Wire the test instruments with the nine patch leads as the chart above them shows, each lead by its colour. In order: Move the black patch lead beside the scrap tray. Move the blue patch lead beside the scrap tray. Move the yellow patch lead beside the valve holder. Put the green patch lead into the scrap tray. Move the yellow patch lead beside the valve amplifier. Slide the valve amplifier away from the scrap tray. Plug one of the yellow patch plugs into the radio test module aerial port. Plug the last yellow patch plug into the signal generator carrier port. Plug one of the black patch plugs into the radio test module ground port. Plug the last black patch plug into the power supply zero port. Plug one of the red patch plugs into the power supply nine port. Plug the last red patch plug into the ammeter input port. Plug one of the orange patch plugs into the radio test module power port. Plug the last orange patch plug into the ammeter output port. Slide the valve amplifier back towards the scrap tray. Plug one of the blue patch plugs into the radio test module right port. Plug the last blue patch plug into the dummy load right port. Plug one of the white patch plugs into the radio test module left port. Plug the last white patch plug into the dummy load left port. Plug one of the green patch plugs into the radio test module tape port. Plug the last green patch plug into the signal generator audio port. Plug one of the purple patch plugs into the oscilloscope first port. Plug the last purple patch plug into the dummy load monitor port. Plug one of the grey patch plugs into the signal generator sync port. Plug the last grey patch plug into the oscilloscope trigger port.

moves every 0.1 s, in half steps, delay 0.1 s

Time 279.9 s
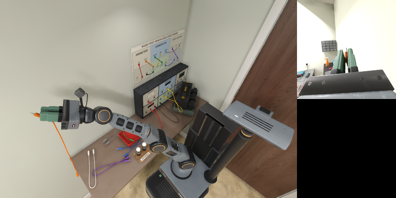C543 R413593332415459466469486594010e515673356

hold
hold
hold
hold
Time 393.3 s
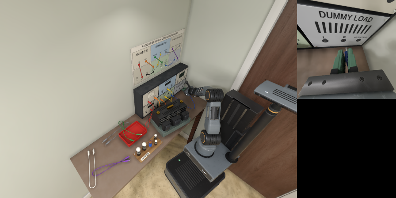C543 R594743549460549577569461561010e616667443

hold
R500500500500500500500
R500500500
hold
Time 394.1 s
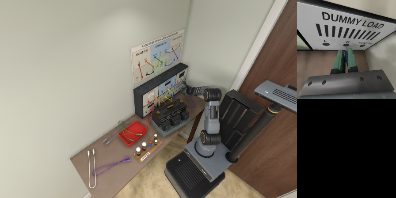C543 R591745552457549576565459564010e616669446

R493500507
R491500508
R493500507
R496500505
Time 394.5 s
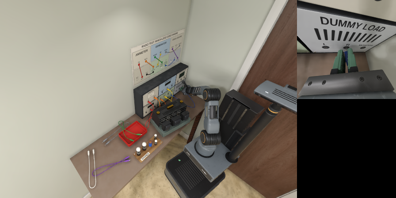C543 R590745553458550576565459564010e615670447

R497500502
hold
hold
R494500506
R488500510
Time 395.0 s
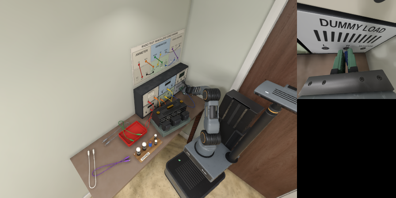C543 R590745554458550576565459564010e615670447

R486500514501500502500
R486500514
R482500517
R484500515
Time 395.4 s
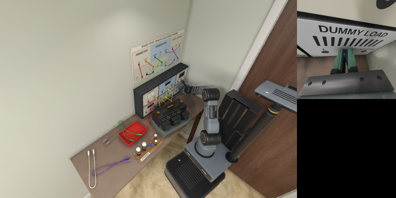C543 R588745556458550576566459563010e614671448

R484500515
hold
R484498515
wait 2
R491500508
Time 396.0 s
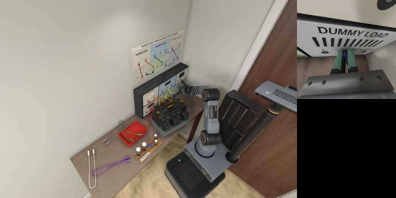C543 R588745556459551575566460563010e614671448

R498500501504498502514
R500500500
R502500499
hold
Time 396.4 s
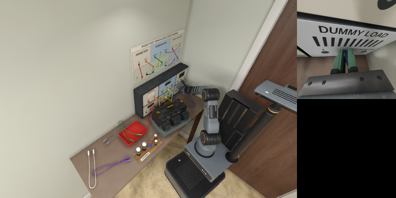C543 R588745556458550576565459563015e614671448

hold
R503498501
hold
hold
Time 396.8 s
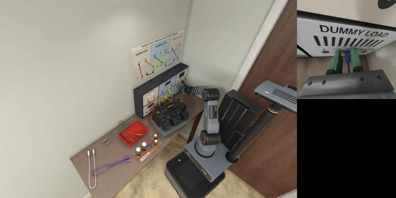C543 R588745556458550576566459564024e614671448

R501498497500500500517
R507486486498502501500
R512468468497506502500
R512446449495514503500
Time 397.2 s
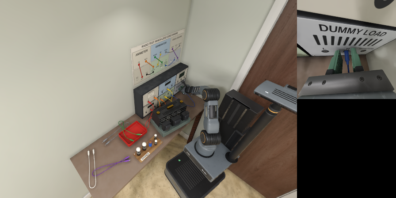C543 R589743554458550576567460563034e615669444

R503432436493522504500
R485424423495524503500
R471424416497522502500
R455424410498520504500
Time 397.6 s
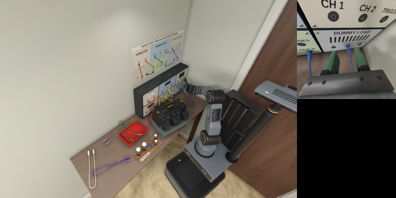C543 R589729540468551580576464554041e614659424

R447426408499518506500
R435430404501516504500
R425436401501514504500
R414448399499512506500
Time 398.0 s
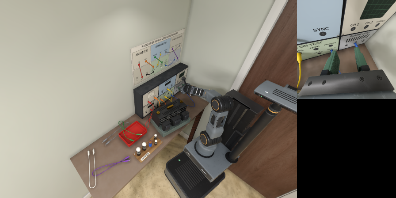C543 R577713521477551583583466544041e617655403

R407460399497510507500
R400472403496508505500
R396478403496506505500
R390484402496504505500
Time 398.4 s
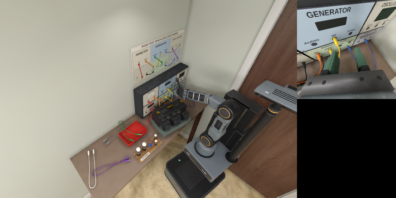C543 R557705500481551584587470538041e621655397

R390488402496504505500
R388494403496506505500
R388498403499506506500
R387504405499504506500
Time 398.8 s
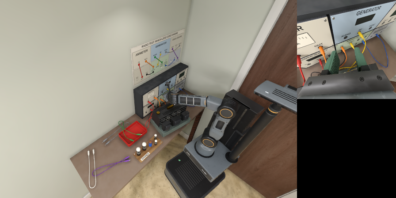C543 R535703480483552584590474535041e615655402

R388508406499504506500
R387520412498504508500
R382532415498504508500
R382546429497504509500
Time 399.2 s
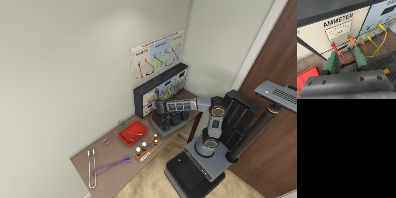C543 R512705461483551584592478531041e598658404

R379560441495504511500
R382576458494504513500
R385584475493504514500
R392588489493504514500
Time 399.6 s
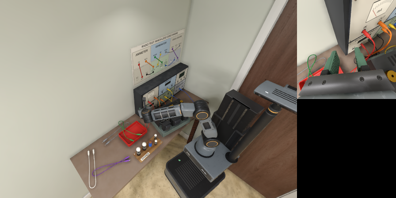C543 R487718451483553583595486528041e574668403

R402584497494502516500
R426566501494502513500
R450546504497500509500
R473524503
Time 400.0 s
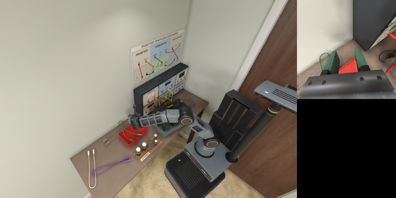C543 R470734450480555581597496526041e560681404

hold
hold
hold
hold
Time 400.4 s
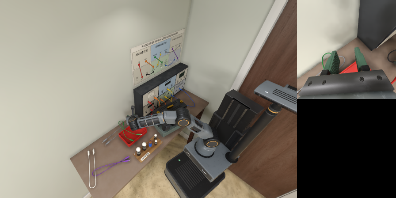C543 R467736450479554581596498527041e559682404

B505500501
B515500502
B527500505
B538500507
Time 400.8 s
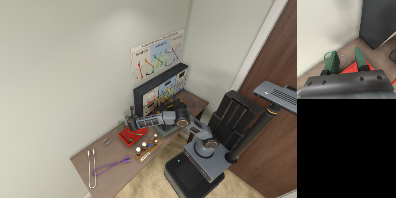C543 R463735447478554581596498527041e554682401

B547500509
B554501509
B561501511
B566501510
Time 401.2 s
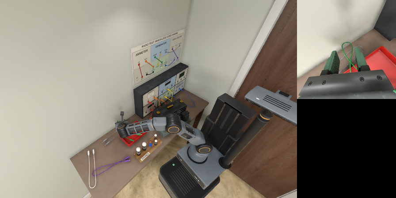C543 R443735430476554580595498530041e536682387

B568500509
B569501510
B568501512
B567501512
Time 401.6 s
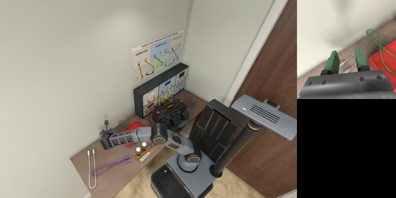C543 R418735408473554580594498533041e512682368

B561500508
B555500508
B547500508
B537500508
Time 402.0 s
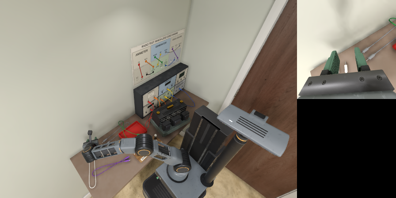C543 R399736389472554579594498535041e494682352

B527500505
R501500502 B516500503
hold
hold
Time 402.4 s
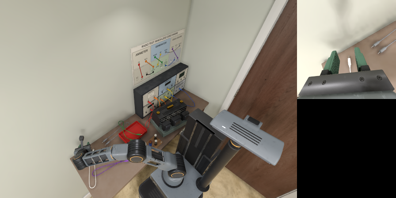C543 R392736383471554579593498536041e488682346

hold
hold
R497518499499502503500
R497540499500502507500
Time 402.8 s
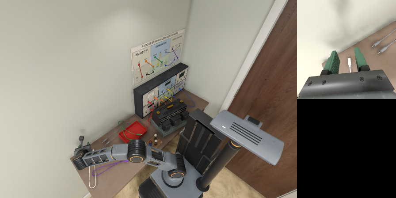C543 R392737383471554579593499536041e487682346

R496564498499502506500
R499572498498502501500
R500566500
R500546500499500498500
